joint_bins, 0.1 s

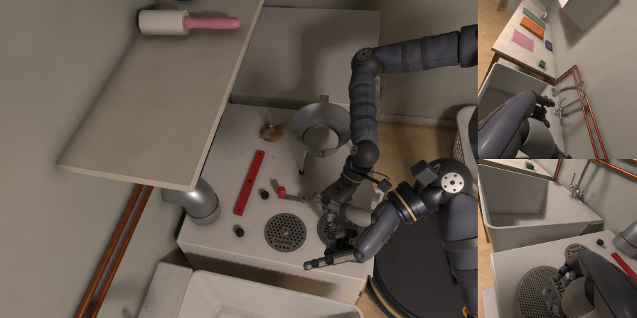R joints 69 17 -94 102 40 -54 72, 464 113 899, -13 23 -96, 86 50 0, 15, tips 15 26 124, 15 69 125, 6 43 74, -10 40 66, -21 39 59. L joints 77 60 -43 127 35 -105 155, 559 329 1312, 94 -23 -27, -15 -95 29, 72, tips 15 12 123, 15 -106 124, 6 -44 74, -10 -40 66, -21 -39 60. Torso joints 737. Base. Camera 591 599 1915, 15 -57 -81, -99 -7 -13

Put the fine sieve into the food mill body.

125 127 127 126 125 129 128 41 128 130 128 128 126 128 128 128 128 128 128 128 128 128 128 128 128 128 128 128 128 128 191 128 128 128 128 128 128 128 128 128 128 128 128 128 128 128 128 128 128 128
